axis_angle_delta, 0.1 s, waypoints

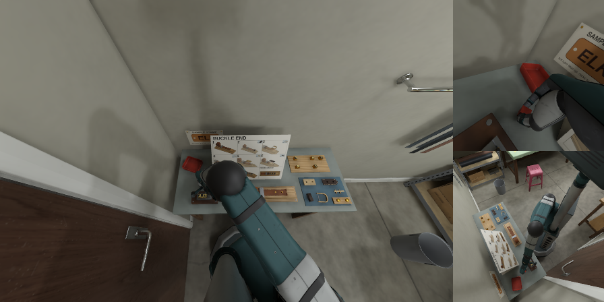R 8 560 22, -22 6 -97, 25 97 1, 5, tips 15 32 124, 16 59 125, 6 44 71. Base. Head 55 60. Camera -22 228 904, 29 41 -87, 82 -57 0

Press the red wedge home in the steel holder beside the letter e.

position: 0.2 -0.2 -0.2; rotation: 0.30 0.66 -0.69 29.7; gripper: 0.2; thumb: 0.0 0.2 0.0; index: 0.0 -0.1 0.0; middle: 0.0 0.0 0.1
base: 0.0 0.0 0.0
head: -0.1 0.0
